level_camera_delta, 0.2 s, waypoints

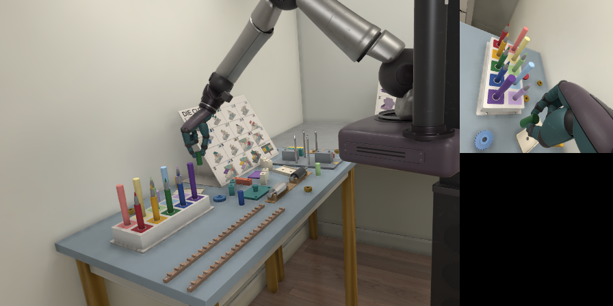R -132 259 1073, 0 100 0, -91 0 -40, 4, tips 15 33 124, 16 59 125, 6 44 65, -10 41 57, -21 40 52. Base. Camera 420, -3 25 97, 99 11 0

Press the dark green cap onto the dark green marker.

R486451465500500500496t501510497i501490497m500500499r500501499l500500500
